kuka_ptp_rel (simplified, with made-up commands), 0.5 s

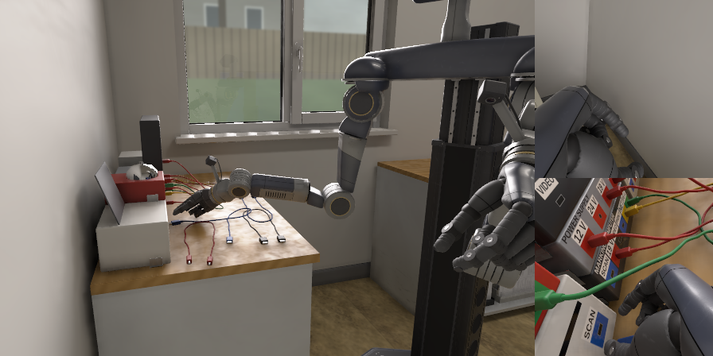R joints 60 15 -23 83 -28 -44 121, 472 -612 801, 83 -31 -46, -43 -88 -19, 18, tips 15 24 124, 15 70 126, 6 43 73, -10 41 64, -21 40 58. L joints -1 27 20 122 4 -91 47, 526 265 995, 56 -47 -68, -65 -76 -1, 18, tips 15 -24 124, 15 -71 125, 6 -43 74, -10 -40 66, -21 -39 60. Torso joints 522. Base. Camera 934 437 1175, -60 -76 -23, -79 62 0

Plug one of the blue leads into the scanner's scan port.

R: PTP_REL {A1 1.95, A2 0.61, A3 -1.74, A4 2.85, A5 3.38, A6 -6.79, A7 -19.31}
R: GRIP(18.5)
R: SET_middle({middle_x 0.8, middle_y 0.0, middle_z 0.9})
R: SET_ring({ring_x 0.0, ring_y -1.0, ring_z 0.6})
R: SET_little({little_x -0.3, little_y -1.1, little_z 0.6})
L: GRIP(18.6)
